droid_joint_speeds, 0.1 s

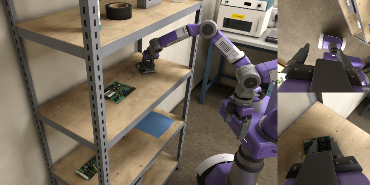R joints 21 34 -8 77 -66 51 94, 496 -586 971, 7 -67 -74, -99 -11 0, 43. L joints -24 -5 -17 121 -23 67 17, 320 220 1047, 0 0 -100, 0 -100 0, 94. Torso joints 174. Camera 833 904 1687, -16 -83 -53, -98 18 1

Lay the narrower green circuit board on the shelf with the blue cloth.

[0.00, -0.01, 0.02, -0.02, 0.01, 0.02, -0.02, 0.55, 0.00, 0.00, 0.00, 0.00, 0.00, 0.00, 0.00, 0.00, 0.000]
